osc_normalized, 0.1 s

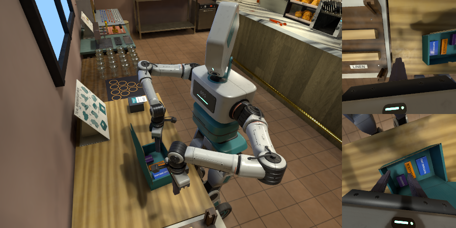R 392 -33 121, 0 0 -100, 54 84 0, 62. L 454 300 196, 0 0 -100, -3 -100 0, 0. Base. Camera 681 703 1008, -34 -69 -64, -90 44 0

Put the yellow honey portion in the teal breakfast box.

[-0.032, -0.094, 0.000, 0.003, -0.004, -0.112, 0.03, 0.000, 0.000, 0.000, 0.000, 0.000, 0.000, 1.00, 0.000, 0.000, 0.000]
